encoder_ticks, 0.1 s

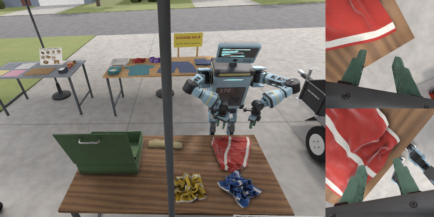R joints 117 30 -121 113 -85 64 -59, 397 -131 173, 0 0 -100, -68 -73 0, 43. L joints 114 31 -117 113 -88 68 -58, 396 133 173, 0 1 -100, -68 73 1, 43. Torso joints 503. Base. Camera 1730 -520 1265, -83 -6 -56, -4 100 -5
3378,2393,676,3333,1078,2779,1375,43,3346,2405,715,3336,1050,2819,1383,43,503,0,0,2048

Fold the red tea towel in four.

3352,2393,657,3337,1040,2756,1498,43,3319,2405,699,3336,1016,2800,1497,43,503,0,0,2048
